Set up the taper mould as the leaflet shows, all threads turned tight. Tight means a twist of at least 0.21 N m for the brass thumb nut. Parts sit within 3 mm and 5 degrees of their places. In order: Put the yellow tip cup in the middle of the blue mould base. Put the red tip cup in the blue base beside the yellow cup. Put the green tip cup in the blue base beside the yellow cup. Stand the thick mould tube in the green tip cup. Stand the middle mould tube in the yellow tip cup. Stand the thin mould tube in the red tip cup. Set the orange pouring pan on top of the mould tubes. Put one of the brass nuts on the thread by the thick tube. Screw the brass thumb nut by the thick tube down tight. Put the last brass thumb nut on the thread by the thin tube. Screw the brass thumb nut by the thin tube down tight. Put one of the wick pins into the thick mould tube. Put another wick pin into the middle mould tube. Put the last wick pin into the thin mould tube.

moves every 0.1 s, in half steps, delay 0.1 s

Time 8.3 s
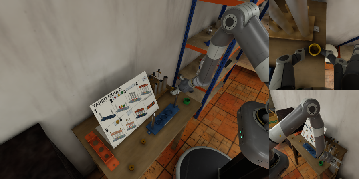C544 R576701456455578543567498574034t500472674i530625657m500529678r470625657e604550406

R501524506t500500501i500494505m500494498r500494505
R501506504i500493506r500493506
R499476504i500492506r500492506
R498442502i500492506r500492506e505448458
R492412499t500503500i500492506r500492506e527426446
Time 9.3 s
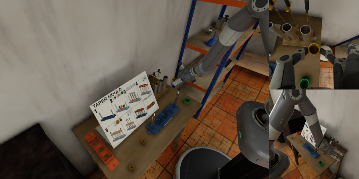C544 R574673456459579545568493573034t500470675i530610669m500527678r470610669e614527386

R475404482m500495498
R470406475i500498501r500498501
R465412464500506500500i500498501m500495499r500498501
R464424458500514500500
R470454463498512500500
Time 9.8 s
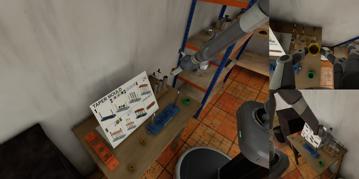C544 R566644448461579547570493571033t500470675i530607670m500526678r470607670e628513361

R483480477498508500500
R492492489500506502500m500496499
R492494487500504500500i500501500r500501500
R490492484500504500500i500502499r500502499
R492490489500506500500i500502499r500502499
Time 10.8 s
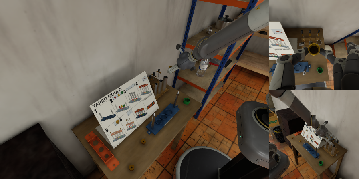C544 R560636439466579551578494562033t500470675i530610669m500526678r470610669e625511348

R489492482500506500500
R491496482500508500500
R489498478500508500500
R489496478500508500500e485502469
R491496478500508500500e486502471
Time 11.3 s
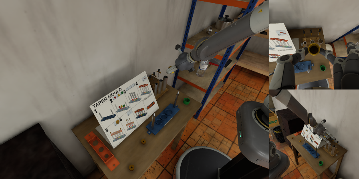C544 R557634433470579553583494556033t500470675i530610669m500526678r470610669e622511340

R489496478502508500500e493500479
R491496478502508500500e497500483
R491496478500508500500e498500486
R487502467500512500500e493504481
R479510444500520500500
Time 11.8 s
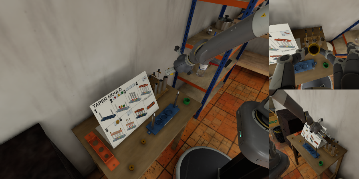C544 R555633427474579556587494549033t500470675i530610669m500526678r470610669e621511335

R474518425500526500500
R473532415502528502500
R475548415502528502500
R480564422500526500500
R485574433500522500500e426546443
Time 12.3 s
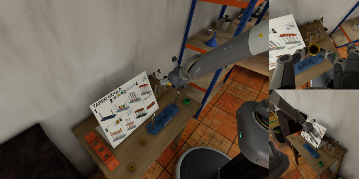C544 R549642406488578561596495526033t500470675i530610669m500526678r470610669e606518317

R489582443500518500500t500504499i500498501m500495499r500498501e428546460
R492588452500514500500e430550472
R494594461498508500500i500497501r500497501e430556470
R497598467i500498501r500498501e430568460
R498598475498500502500e430578454
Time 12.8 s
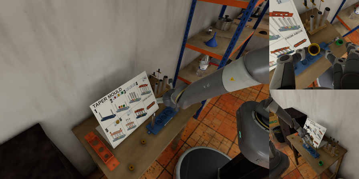C544 R546663394496577563599495512033t500470675i530607670m500527678r470607670e590530307

R499598482e435582461
R500596488
R503592494
R503574496
R502554498
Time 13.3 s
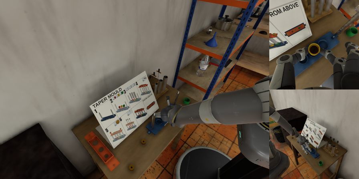C544 R546693389496578563599495512033t500470675i530606670m500527678r470606670e571559294

R500528500
Rm500496499
Rm500495499
hold
hold
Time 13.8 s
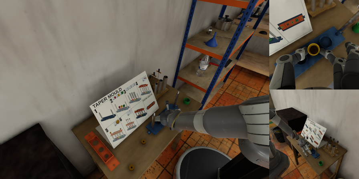C544 R546697389496578563599496512033t500470675i530606670m500526678r470606670e569563292

R504500503499500496500
R506496503
R505496505499500496500
R506496503
R506502503i500499500r500499501
R504508503
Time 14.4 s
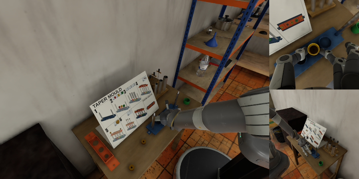C544 R547697389497578562599494512033t500470675i530606670m500526678r470606670e569560295

R504510503
R506512503m500496499
R506514503
R506514503498500498500t500504500m500494498
hold
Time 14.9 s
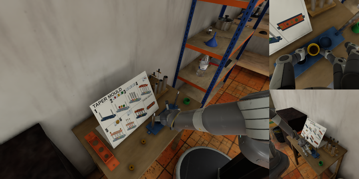C544 R546697389496578562599495512033t500470675i530605671m500526678r470605671e569562294

R506514503
hold
hold
R506506503
R506498503
hold
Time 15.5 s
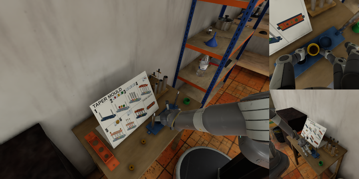C544 R547697389496579562599495512033t500469675i530605671m500525678r470605671e569561294

hold
hold
R508502503505502505500
R510502504508502513500
R512502504510500516500
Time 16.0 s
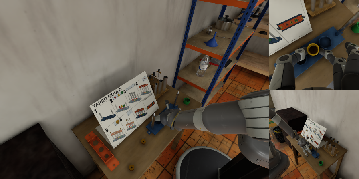C544 R547697389494577563599498512033t500468676i530605671m500525677r470605671e571566287

R509502506510500514500m500497500
R507502505507500509500
R505504505
R505508505
R505510505
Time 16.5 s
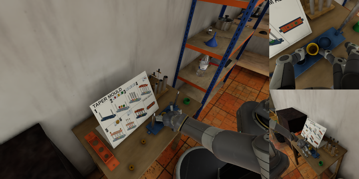C544 R548697389488573567599505512033t500467676i530605671m500524678r470606671e574575277

hold
hold
R505500505
R505492505
R505486505
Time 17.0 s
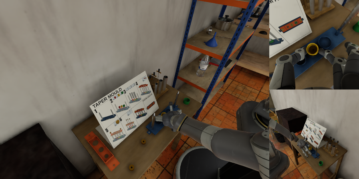C544 R547697389489574567599505512033t500467676i530605671m500524678r470606671e574574277

R504482503
R500488500t500504499i500502500m500497499r500501499
Ri500503499r500503498
Ri500503498
Ri500502498m500495498r500503498
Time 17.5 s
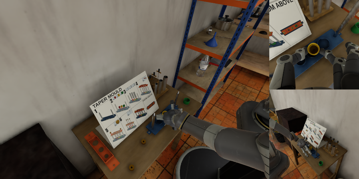C544 R548694390488573567599506512033t500470676i530607670m500526679r470607670e575573276

R500500500502500502500
R496504497501502508500
R495508495500502514500
R495508495500500510500
R498506498
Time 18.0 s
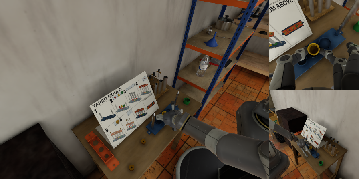C544 R547695389483572567599512511033t500470676i530609668m500526678r470610668e578579271

R498512500
R500516500499500504500
R502518500t500504499e505542481
R502518500i500499501m500494498r500497502e511550471
R502520500i500498502r500496503
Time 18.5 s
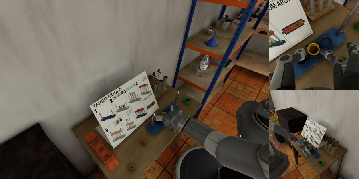C544 R547696389485572568599509512033t500470676i530609668m500526678r470611667e576579273

Ri500497502r500495503
R504518499i500497502
hold
hold
R504510501
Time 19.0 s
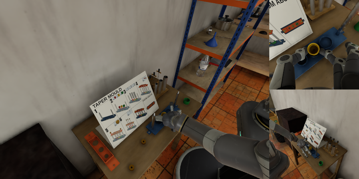C544 R547697389486573567599508512033t500470676i530606671m500526678r470611667e576578274

R504502501
R502496498
R500492498r500495503
R500492500
hold
